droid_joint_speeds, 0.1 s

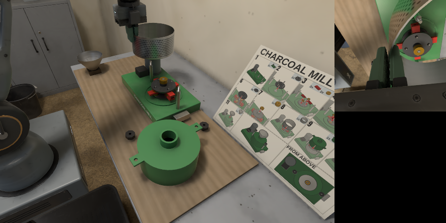R joints -29 21 87 0 72 120, 477 230 259, -1 0 -100, 100 -3 -1, 5. Torso joints 474. Base. Camera 243 -420 521, 37 64 -67, 87 -50 1

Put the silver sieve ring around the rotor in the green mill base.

[0.32, -0.11, 0.56, 0.02, -0.45, 0.86, 1.00, 0.000, 0.000, 0.000, 0.00]
